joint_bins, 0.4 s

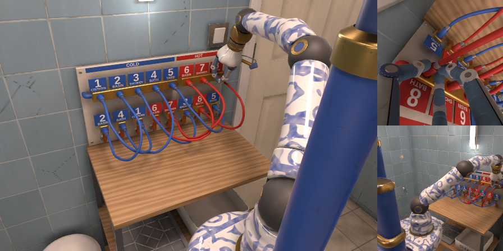R joints 54 48 52 61 -28 65 -113, 643 -268 221, 36 6 -93, -17 99 0, 8, tips 0 -25 144, 4 2 145, -6 2 147. Torso joints 462. Base. Camera -172 389 675, 70 -46 -54, -52 -85 4

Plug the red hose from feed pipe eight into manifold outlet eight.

128 128 128 128 128 128 128 58 128 121 130 140 135 135 117 134 135 128 128 128 128
